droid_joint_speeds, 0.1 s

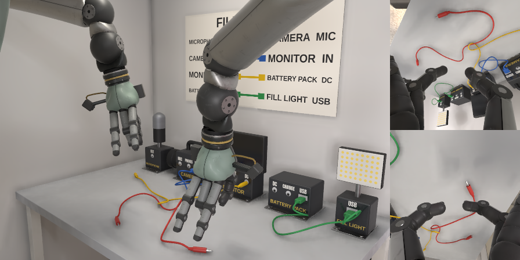R joints 90 25 -114 99 -58 -10 -25, 527 -78 90, 14 11 -98, -98 -12 -15, 25, tips 0 -24 129, 23 103 129, 0 19 131, -23 101 130. L joints 100 47 -109 114 -62 -3 15, 524 173 194, 17 -19 -97, 77 64 1, 29, tips 0 26 144, 23 -99 132, 0 -20 146, -23 -102 129. Torso joints 861. Base. Camera -16 -510 395, 73 66 -20, 67 -74 0

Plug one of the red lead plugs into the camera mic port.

[0.11, -0.36, -0.25, -0.19, -0.06, 0.34, -0.60, 0.80, 0.000, 0.000, 0.000, 0.000, 0.000, 0.000, 0.000, 0.000, 0.000, 0.000, 0.000, 0.000, -0.02, 0.00, -0.01, -0.01, 0.02, -0.01, -0.01, 0.77, 0.000, 0.000, 0.000, 0.000, 0.007, 0.010, 0.000, 0.000, 0.000, 0.000, 0.000, 0.000, 0.009, 0.000, 0.000, 0.00]
